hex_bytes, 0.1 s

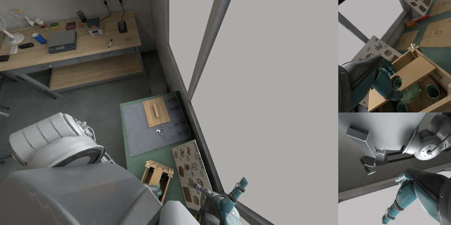R 181 307 -103, 33 -72 62, -31 -70 -65, 96, tips 15 -12 123, 21 106 124, 4 106 125, -13 107 122. L -103 813 -188, 1 100 5, -94 -1 35, 51, tips 15 -13 124, 24 -79 126, 6 -78 125, -10 -43 55. Base. Head 45 69. Camera 1013, 0 93 36, 100 0 0

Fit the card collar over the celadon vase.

8008008008008008000008008008008008008008008008008008008008027FF82D800800800A03800800800800800800800800800800800800800800800800800
